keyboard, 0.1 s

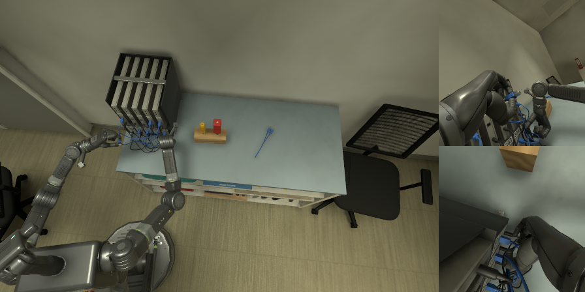R -329 1298 551, -68 52 52, 57 82 -8, 20, tips 17 23 107, 17 71 108, 6 44 74, -10 40 65, -22 39 57. L -475 1079 439, 85 50 16, -43 83 -35, 1, tips 17 -34 106, 19 -56 108, 7 -45 63, -10 -43 56, -22 -42 51. Base. Camera 1354, 1 93 36, 100 -1 0

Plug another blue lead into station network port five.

R> x1 L> a1 r1 s1 k6 q1 l3 x1
